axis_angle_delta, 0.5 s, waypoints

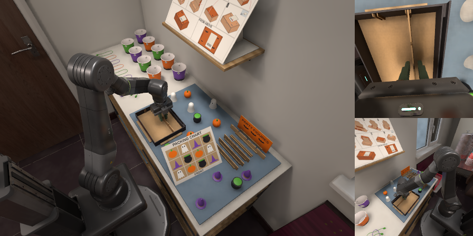R 460 194 42, 0 0 -100, 100 0 0, 20. Base. Camera 184 -447 883, 31 55 -78, 84 -54 -4

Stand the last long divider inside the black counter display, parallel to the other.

position: 1.5 -2.1 3.5
